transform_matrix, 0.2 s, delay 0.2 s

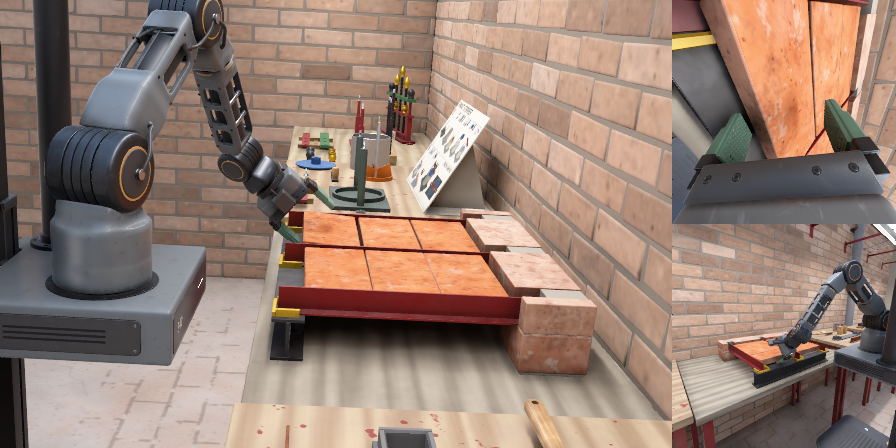R 349 447 884, 75 12 -65, 65 1 76, 90. Base. Camera 375 -1088 1298, 2 96 -26, 100 0 6
matrix: -0.101 0.651 0.752 0.349 0.993 0.014 0.121 0.447 0.068 0.759 -0.648 0.884; gripper: 0.090
base: 0.000 0.000 0.000

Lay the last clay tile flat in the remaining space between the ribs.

matrix: -0.101 0.651 0.753 0.362 0.992 0.013 0.122 0.454 0.070 0.759 -0.647 0.897
